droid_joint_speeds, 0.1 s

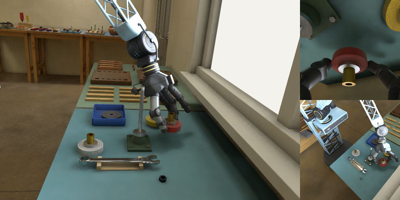R joints -18 38 -12 106 -37 21 -12, 805 31 78, 38 -27 -88, 57 82 0, 72, tips 0 -50 176, 30 108 169, 0 45 178, -30 108 169. Torso joints 471. Camera 617 -749 441, 14 93 -34, 99 -12 8

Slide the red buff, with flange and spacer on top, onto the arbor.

[0.14, -0.25, 0.19, 0.03, 0.03, 0.13, -0.31, 0.62, 0.000, 0.000, 0.000, 0.000, 0.000, 0.000, 0.000, 0.000, 0.000, 0.000, 0.000, 0.000, 0.000]
